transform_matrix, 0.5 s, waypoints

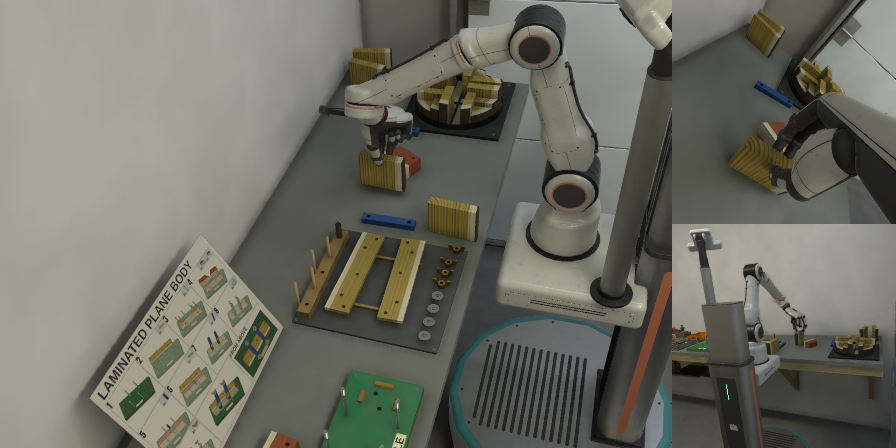R 543 -128 975, 0 0 -100, -7 -100 0, 21, tips 22 46 176, 33 89 178, 9 88 177, -14 57 88, -30 57 79. Base. Camera 55 1338 2164, 30 -67 -68, -94 -32 -9
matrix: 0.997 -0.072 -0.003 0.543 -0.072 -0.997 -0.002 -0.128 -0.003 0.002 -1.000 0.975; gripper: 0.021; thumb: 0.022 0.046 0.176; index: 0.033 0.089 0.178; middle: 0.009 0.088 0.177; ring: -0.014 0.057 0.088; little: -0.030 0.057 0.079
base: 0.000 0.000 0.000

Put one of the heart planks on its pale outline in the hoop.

matrix: 0.997 -0.073 -0.002 0.542 -0.073 -0.997 -0.002 -0.128 -0.002 0.002 -1.000 1.073; gripper: 0.006; thumb: 0.023 0.062 0.171; index: 0.032 0.079 0.175; middle: 0.009 0.080 0.174; ring: -0.014 0.059 0.081; little: -0.030 0.059 0.074
